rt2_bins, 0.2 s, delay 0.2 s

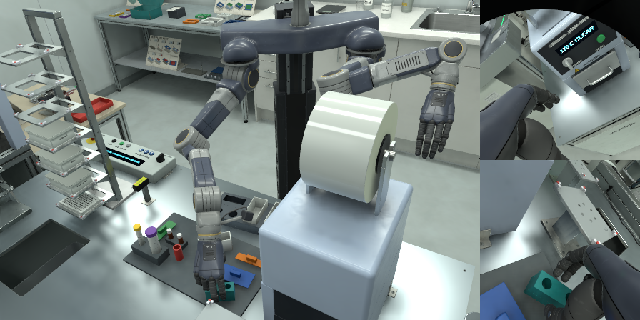R 689 -312 51, 0 0 -100, 100 -3 0, 40, tips 15 19 124, 24 74 125, 6 75 125, -10 40 66, -21 39 59. L 462 269 305, 0 0 -100, -87 50 0, 96, tips 15 12 123, 21 -106 124, 4 -106 125, -13 -107 122, -28 -104 102. Base. Camera 1340 -207 898, -82 -2 -57, 3 100 -8

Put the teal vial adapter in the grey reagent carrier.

0 128 128 128 128 128 128 159 128 131 128 128 126 128 128 125 128 128 128 128 128 128 128 128 128 128 128 128 128 0 128 128 128 128 128 128 128 128 128 128 128 128 128 128 128 128 128 128
